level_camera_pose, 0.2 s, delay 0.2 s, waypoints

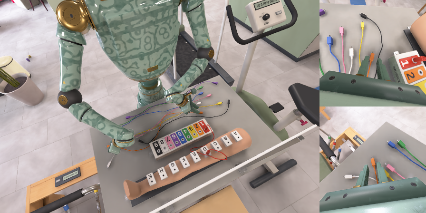R -331 774 264, -61 79 11, 18 0 98, 23. L 156 780 467, 69 72 -3, -1 -3 -100, 23. Base. Camera 825, -7 84 54, 100 9 0
R417694316439579511518500598023 L539695367569572497499497400023 B500500500

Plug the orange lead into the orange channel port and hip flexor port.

R418696316437577512517499599023 L539696367570571498497500400023
